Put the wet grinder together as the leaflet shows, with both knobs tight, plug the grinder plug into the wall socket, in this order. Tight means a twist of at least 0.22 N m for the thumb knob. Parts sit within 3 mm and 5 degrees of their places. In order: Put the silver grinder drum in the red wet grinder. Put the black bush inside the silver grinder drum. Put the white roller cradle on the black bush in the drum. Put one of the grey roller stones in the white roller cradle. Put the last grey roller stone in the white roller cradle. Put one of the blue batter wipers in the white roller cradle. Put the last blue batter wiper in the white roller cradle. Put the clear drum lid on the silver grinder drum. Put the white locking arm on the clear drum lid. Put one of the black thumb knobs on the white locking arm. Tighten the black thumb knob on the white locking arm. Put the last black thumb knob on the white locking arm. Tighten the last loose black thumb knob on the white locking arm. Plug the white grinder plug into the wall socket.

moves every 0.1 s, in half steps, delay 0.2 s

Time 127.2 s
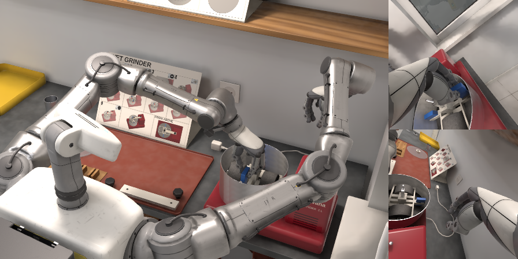C536 R599720560500600500449500586020t516533634i526569635m507569635r489543572e578694464 L544746529500600499409500541009t516465634i526441636m507440635r489453560e437677554

Lt502480493
Lt502480493
Lt502480493
Lt502480493
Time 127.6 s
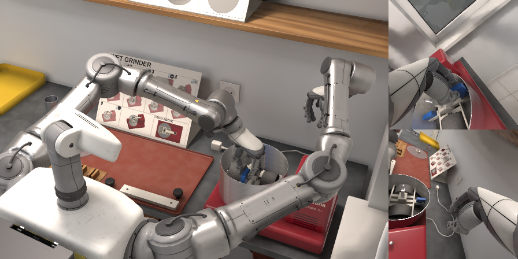C536 R599720560500600500449500586020t516533634i526569635m507569635r489543572e578694464 L544747529499600499409500542009t516465634i526441636m507440635r489453560e437678554

Lt503480493
Lt503480493
Lt503480493
Lt503480493
L494498498t503480493
Lt503480493
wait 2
L497500501500498500500
L499502502497496501500
L501504503496496502500
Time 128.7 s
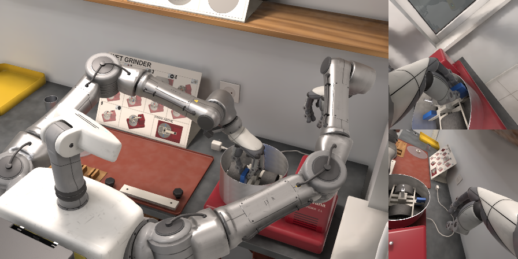C536 R599720560500600500449500586020t516533634i526569635m507569635r489543572e578694464 L544747529499600499409500542009t516465634i526441636m507440635r489453560e437677554

L502506504496496502500
L503506502
L500506500500498500500
L497508501
